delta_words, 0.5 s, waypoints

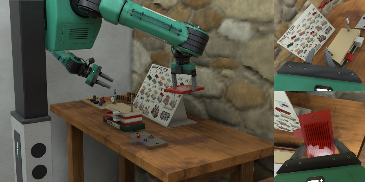R 231 409 1968, 10 99 9, 76 -1 -65, 99. L -143 432 2173, 88 47 8, -28 65 -71, 35. Base. Camera 1457, 0 21 98, 100 0 0

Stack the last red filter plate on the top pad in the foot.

R left 106 up 24 away 42 tipnear 1 ccw 29 tipleft 4 close 9 L left 18 down 32 away 125 tipnear 33 ccw 25 tipleft 15 B500500500
